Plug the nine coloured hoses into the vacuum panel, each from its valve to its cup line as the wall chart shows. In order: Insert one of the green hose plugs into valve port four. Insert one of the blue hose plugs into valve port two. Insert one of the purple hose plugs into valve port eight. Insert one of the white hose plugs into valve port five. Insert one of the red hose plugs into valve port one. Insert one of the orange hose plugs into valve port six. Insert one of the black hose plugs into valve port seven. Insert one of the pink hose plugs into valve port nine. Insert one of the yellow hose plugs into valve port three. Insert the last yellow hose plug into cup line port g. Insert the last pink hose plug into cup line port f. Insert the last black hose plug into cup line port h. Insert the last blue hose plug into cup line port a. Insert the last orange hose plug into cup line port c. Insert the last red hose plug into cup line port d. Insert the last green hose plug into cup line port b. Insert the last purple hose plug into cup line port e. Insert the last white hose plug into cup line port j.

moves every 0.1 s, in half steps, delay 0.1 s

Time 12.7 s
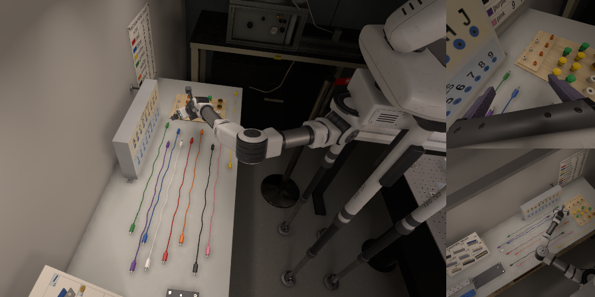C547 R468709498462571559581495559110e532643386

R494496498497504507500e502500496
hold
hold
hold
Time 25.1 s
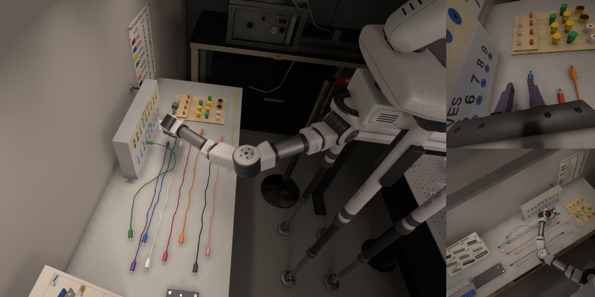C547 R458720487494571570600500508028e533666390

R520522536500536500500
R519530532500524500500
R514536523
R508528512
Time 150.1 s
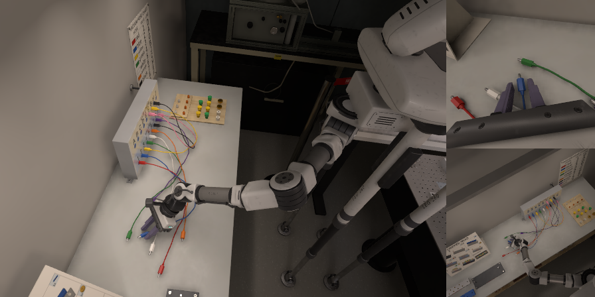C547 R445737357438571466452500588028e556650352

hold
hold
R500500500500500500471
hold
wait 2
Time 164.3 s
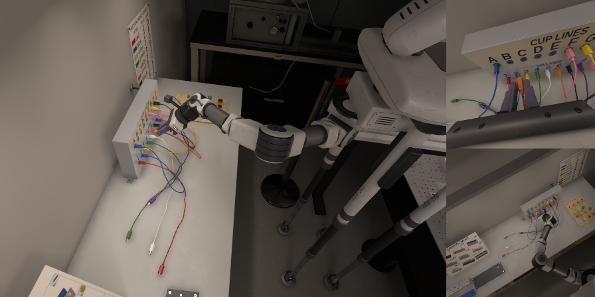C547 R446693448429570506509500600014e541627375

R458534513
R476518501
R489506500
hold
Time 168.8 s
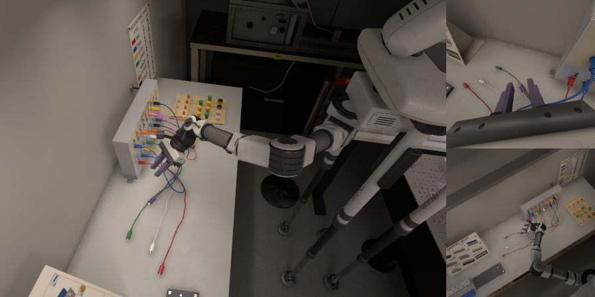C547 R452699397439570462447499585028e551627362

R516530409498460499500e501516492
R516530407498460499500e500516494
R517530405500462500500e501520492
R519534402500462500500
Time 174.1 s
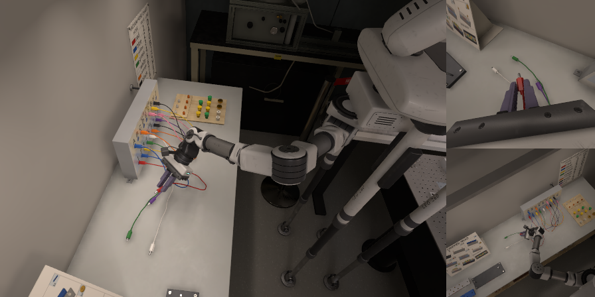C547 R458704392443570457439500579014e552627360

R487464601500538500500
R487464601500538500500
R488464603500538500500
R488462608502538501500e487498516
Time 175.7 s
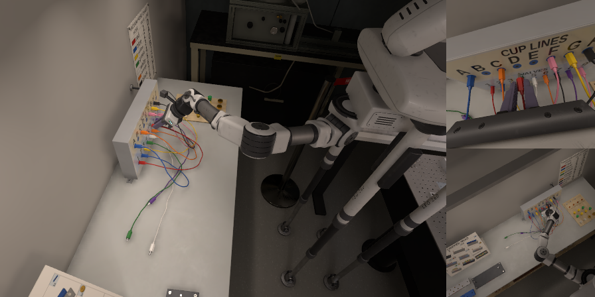C547 R443697460429570507510500599014e535634384

R496502498
R498500499
hold
hold
hold
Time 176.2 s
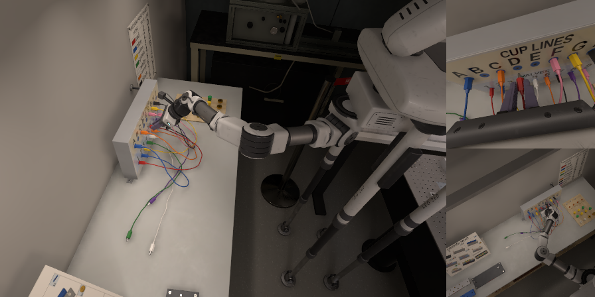C547 R441698460429570507510500600014e534635385

R491498501499500497500
R485498500
R482498501
R482500501
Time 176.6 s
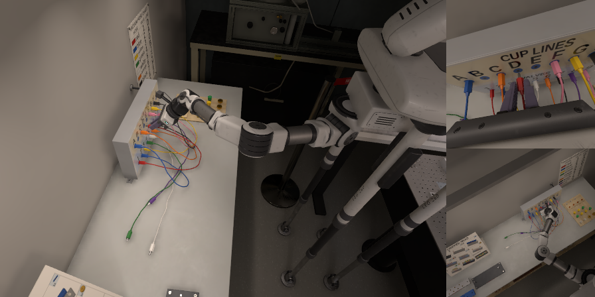C547 R439697460430571507510500600014e534635386

R480500502
R480500502
R478500502
R475500503
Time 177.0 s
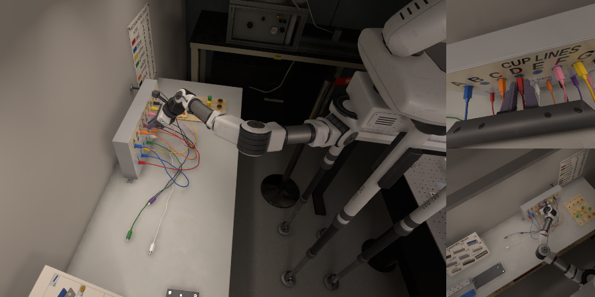C547 R436697460430572507510500600014e533636388

R475500503
hold
R484500502
R487500501
R493500501
R502500501
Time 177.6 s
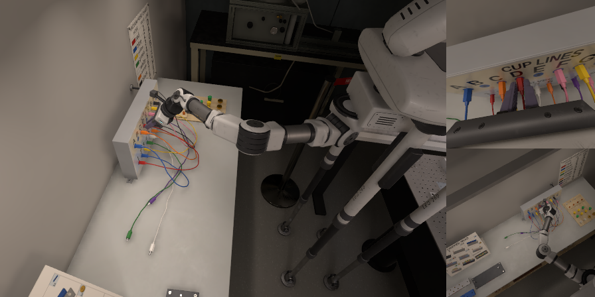C547 R434697461431572507510500600014e532636389

R503500499
hold
hold
R502500501500500500510
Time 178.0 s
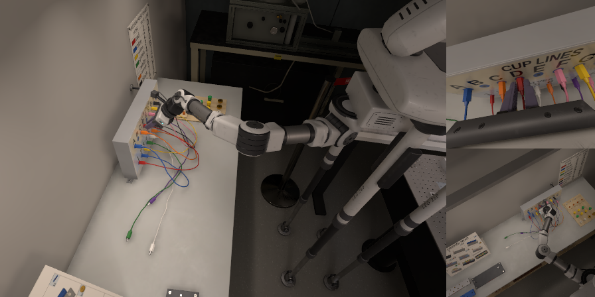C547 R434697460430571507510500599014e532636388

hold
hold
hold
hold
hold
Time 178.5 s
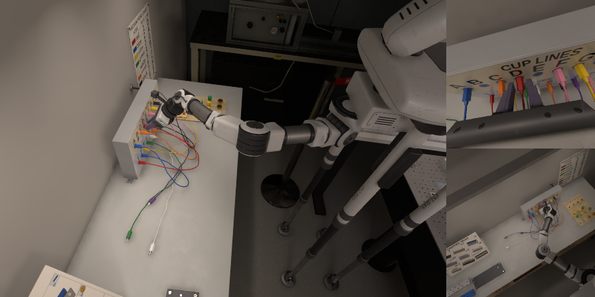C547 R435697461430571507510500599024e532637388

R507486499
R519464495
R530442480500494500508
R535428456500486500500e530442465
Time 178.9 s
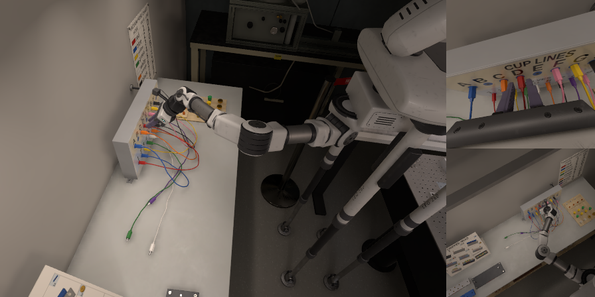C547 R437693460430571507510500600024e533634387

R528438427500476500500
R511462401500470500500
R496488384501466498500
R489500379500462500500
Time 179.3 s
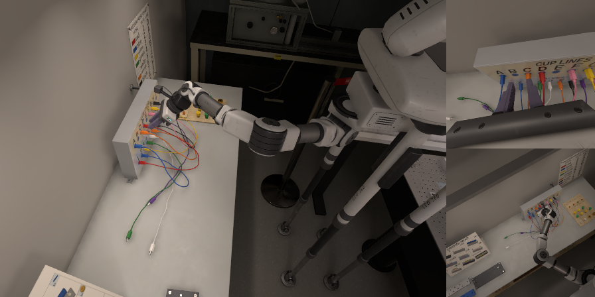C547 R441682440430571492489500599032e541625377

R490512383500460500500
R489522390500460500500
R487534395500460500500e500510494
R488544402498460499500e496516500
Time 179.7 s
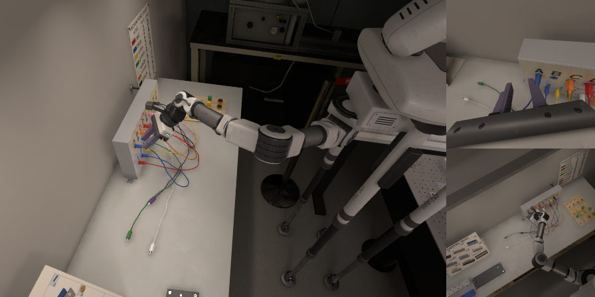C547 R439685419434571476465499594032e543626373

R489550405498460499500
R490554407500460500500
R489556405499460502500
R490556403499460502500
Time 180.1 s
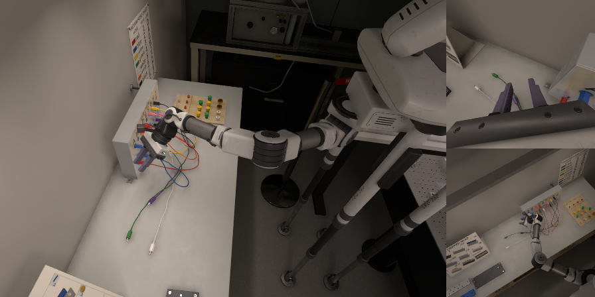C547 R437696399444571458439500580032e541631373

R489558400500460500500
R489558400500462500500
R489560400498466499500
R489558400498470499500
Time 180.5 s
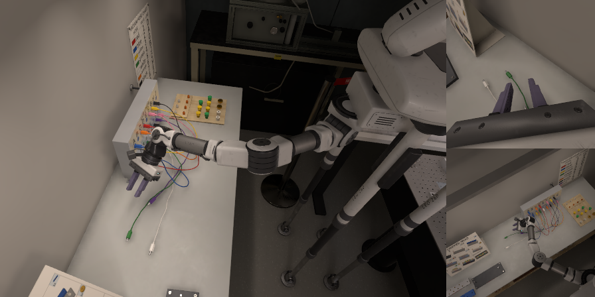C547 R434708379458571444420500560032e538641375

R491560406500476500500
R491564412499484502500
R492564430499492502500
R494558456
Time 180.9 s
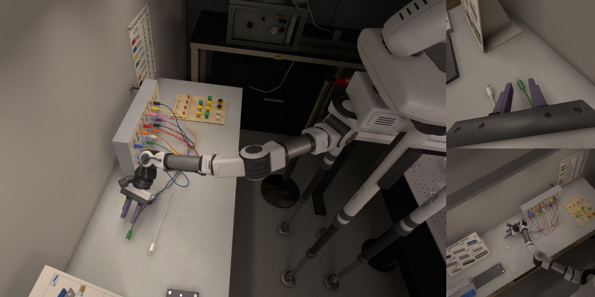C547 R432723358468571437411500546032e536654378

R497540481
R499518493
R499504497
hold
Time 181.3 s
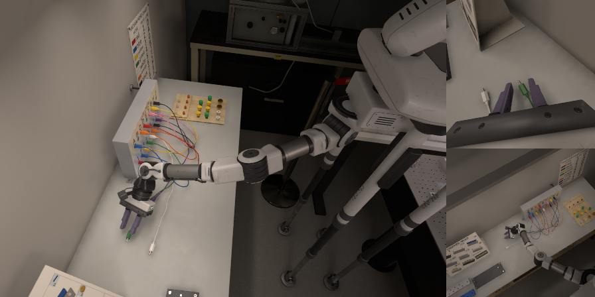C547 R432728355467571437411500546032e536658379

hold
hold
R499512502
R499524502
R499536502
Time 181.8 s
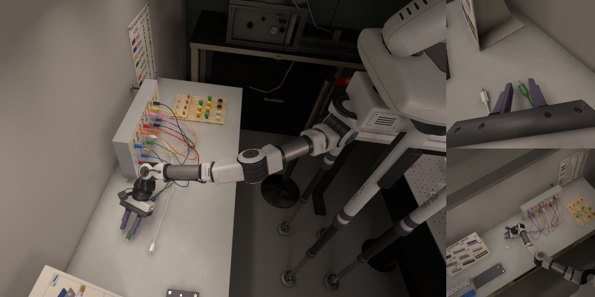C547 R431730355467571437411500546032e536659380

R500538500
R499530502
R500518500
R500508500
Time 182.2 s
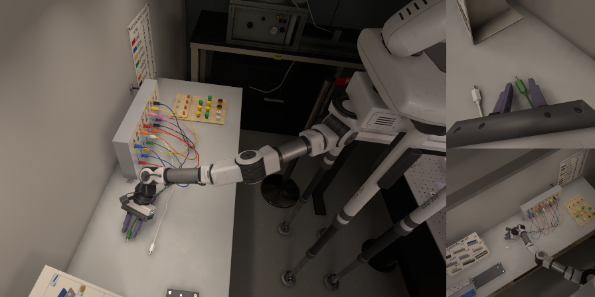C547 R431736355467571437411500546032e535663382

hold
hold
R500500500500500500467
hold
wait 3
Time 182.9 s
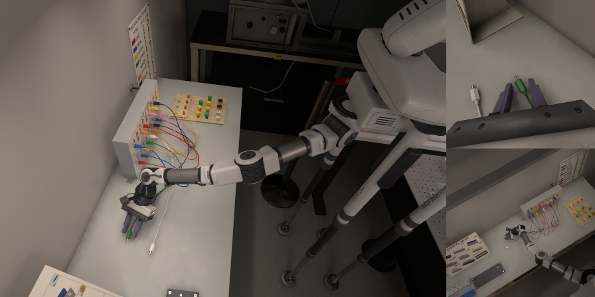C547 R431737355467571437411500546026e535664383

hold
hold
hold
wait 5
R500474500
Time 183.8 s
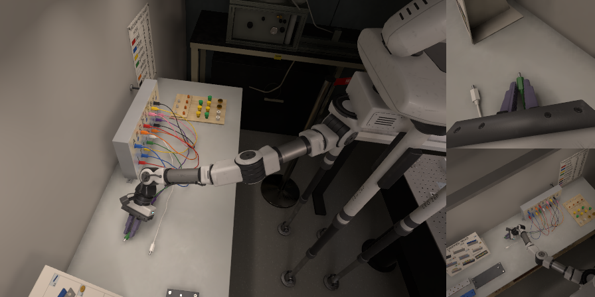C547 R431737355467571437411500546014e535664383

R506448502500502500500
R526426506500506500500
R551428517500512500500
R576442525501518498500
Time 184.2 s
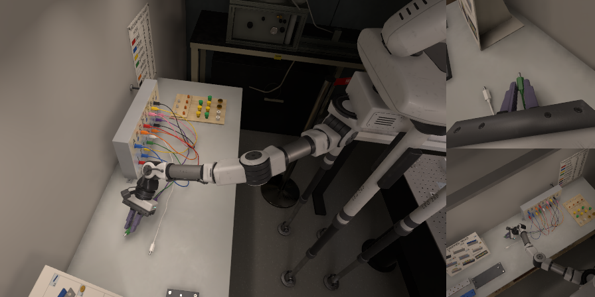C547 R435726357465570438413500549014e537657376

R593464532501522498500e568424413
R599474538501524498500
R598478545501528498500
R595476554501530498500
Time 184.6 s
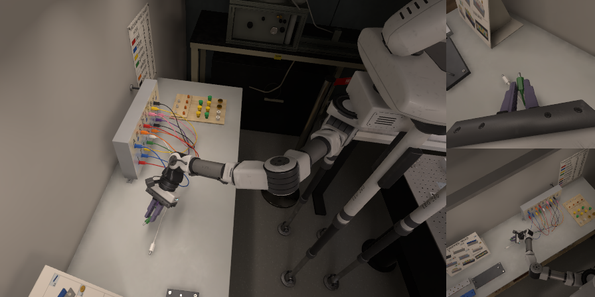C547 R456717365454570446424500565014e554638355

R590474561501532498500
R585472567500534500500
R580472574500536500500
R575470581500538500500e546454482
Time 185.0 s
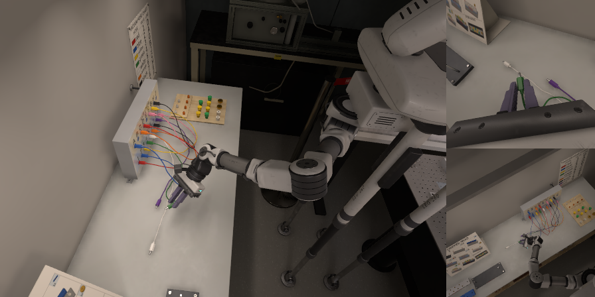C547 R474711378442570458441500581014e567629347

R568466586501538498500e539460488
R552462595501538498500e533486483
R534456601502538501500e519496491
R509452605502538501500e498506499
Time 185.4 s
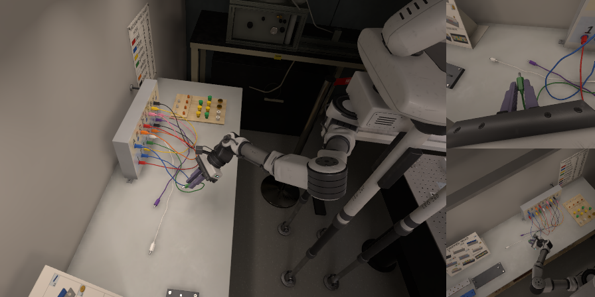C547 R485704394434570473462500593014e572624345

R489448606500536500500e482508506
R469450602500534500500
R454452596500534500500
R440452592500532500500
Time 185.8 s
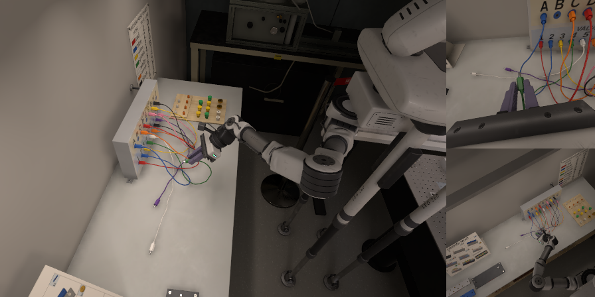C547 R482694416429570490487500599014e569625347

R432456587502528501500
R423466577502520501500e445492549
R413476564502514501500e441500554
R403494547500508500500e438516557
